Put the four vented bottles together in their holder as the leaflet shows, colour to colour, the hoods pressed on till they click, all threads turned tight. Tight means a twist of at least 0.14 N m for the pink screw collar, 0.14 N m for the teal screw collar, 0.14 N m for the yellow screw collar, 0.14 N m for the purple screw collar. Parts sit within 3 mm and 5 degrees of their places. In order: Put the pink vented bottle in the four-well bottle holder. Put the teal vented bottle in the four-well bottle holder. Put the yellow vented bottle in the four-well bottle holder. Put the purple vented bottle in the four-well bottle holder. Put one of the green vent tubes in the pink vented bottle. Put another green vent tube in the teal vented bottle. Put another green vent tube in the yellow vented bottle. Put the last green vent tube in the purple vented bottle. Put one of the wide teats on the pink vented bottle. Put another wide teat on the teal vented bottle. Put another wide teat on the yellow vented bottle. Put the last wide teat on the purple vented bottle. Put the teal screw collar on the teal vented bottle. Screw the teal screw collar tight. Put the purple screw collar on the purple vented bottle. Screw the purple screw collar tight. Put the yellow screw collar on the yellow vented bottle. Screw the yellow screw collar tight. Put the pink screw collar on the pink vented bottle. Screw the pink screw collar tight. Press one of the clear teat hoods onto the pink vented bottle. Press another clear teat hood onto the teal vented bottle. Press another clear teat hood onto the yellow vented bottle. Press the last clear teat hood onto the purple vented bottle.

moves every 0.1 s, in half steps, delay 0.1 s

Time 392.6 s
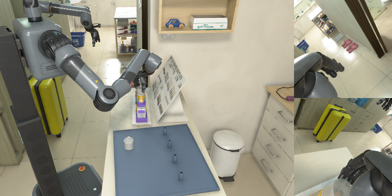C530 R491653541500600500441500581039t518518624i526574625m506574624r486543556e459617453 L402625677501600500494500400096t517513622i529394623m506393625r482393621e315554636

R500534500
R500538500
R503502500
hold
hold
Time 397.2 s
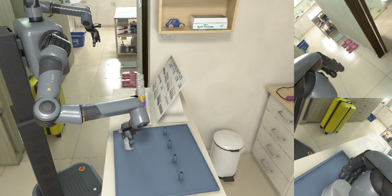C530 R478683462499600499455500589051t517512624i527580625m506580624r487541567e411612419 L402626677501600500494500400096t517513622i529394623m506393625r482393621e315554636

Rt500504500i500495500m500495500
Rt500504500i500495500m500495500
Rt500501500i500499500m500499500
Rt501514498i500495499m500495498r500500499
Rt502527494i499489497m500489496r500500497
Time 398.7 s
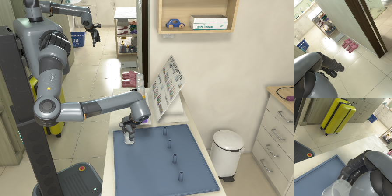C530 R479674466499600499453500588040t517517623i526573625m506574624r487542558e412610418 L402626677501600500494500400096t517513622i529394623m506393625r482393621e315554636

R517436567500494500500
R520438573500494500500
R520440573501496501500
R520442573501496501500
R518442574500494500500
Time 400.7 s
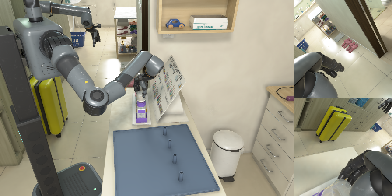C530 R493648519499600499443500582040t517517623i526573625m506574624r486542556e452611437 L402626677501600499494500400096t517513622i529394623m506393625r482393621e315554636

hold
R500500500
R500504500
R500508500
R500510500
R499510499
R499510499
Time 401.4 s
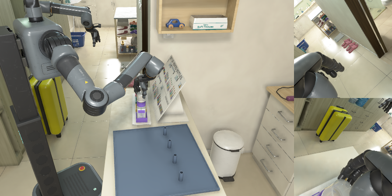C530 R492650519499600499443500582040t517517623i526573625m506574624r486542556e451611437 L402626677501600499494500400096t517513622i529394623m506393625r482393621e315554636

R500512500
R500512500
R500510500
R500512500
R500516500
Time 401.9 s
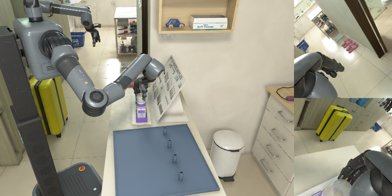C530 R492652519499600499443500582040t517517623i526573625m506574624r486542556e451612437 L402626677501600500494500400096t517513622i529394623m506393625r482393621e315554636

R499520499
R500524500
R501528499
R501530499
R501534499
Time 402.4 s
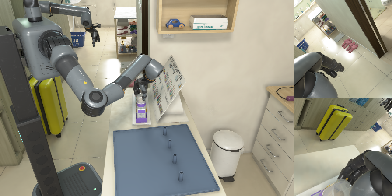C530 R492653519500600500443500582040t517517623i526572624m506573624r486542556e451613437 L402626677501600500494500400096t517513622i529394623m506393625r482393621e315554636

R504502501500500500500
R504502499499500501500
hold
hold
hold
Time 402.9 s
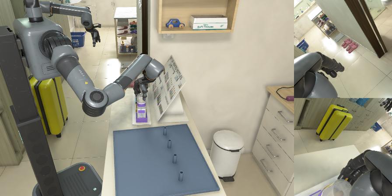C530 R493653519500600499443500582040t517517623i526573624m506574624r486542556e451612437 L402626677501600499494500400096t517513622i529394623m506393625r482393621e315554636

hold
R500502500499500501500t502529493i499486497m500486496
R500500500t501511499i500495499m500495499
Rt500499500i500501500m500501500
R499500499
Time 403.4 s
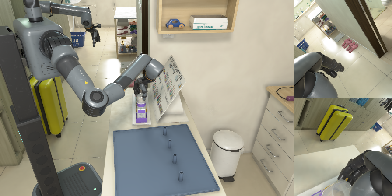C530 R492653519499600499443500582041t517516623i526573624m506574624r486542556e451612437 L402626677501600500494500400096t517513622i529394623m506393625r482393621e315554636

Rt500499500i500502500m500502500
R500498500t500499500i500502500m500502500
R501482499t500496500i500505500m500505500r500500501
R499460499t500492500i501510500m500510500r500499505
R487436496t500492500i501511500m500510500r500497506
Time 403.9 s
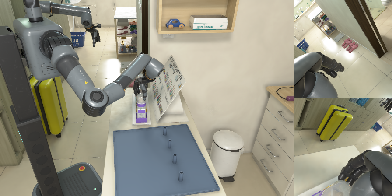C530 R492651519499600499443501582048t516512623i526577624m506578624r486542556e451612437 L402626677501600500494500400096t517513622i529394623m506393625r482393621e315554636

R475422488t500495500r500498507
R461424482t500499500r500499505
R455434479r500500504
R464450482
R475468488
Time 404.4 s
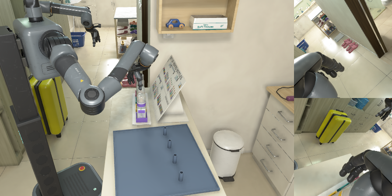C530 R485632516500600499443501582065t516506623i527587624m506587624r487540565e449607431 L402626677501600499494499400096t517513622i529394623m506393625r482393621e315554636

R487484496
R497496500
hold
hold
hold
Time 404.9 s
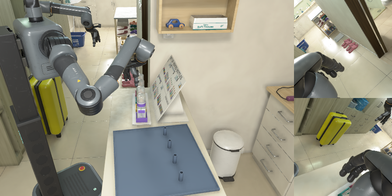C530 R481627514499600499443501582065t516506623i527587624m506587624r487540566e448606430 L402626677501600499494500400096t517513622i529394623m506393625r482393621e315554636

hold
hold
hold
hold
hold
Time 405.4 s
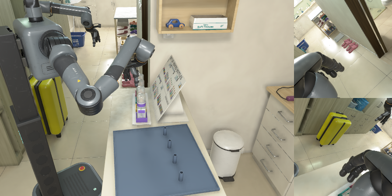C530 R481627514499600499443501582065t516506623i527587624m506587624r487540566e448606430 L402626677501600500494500400096t517513622i529394623m506393625r482393621e315554636

hold
hold
hold
hold
hold
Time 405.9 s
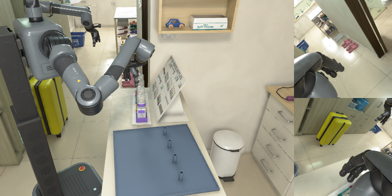C530 R481627514499600499443501582065t516506623i527587624m506587624r487540566e448606430 L402626677501600500494500400096t517513622i529394623m506393625r482393621e315554636

done
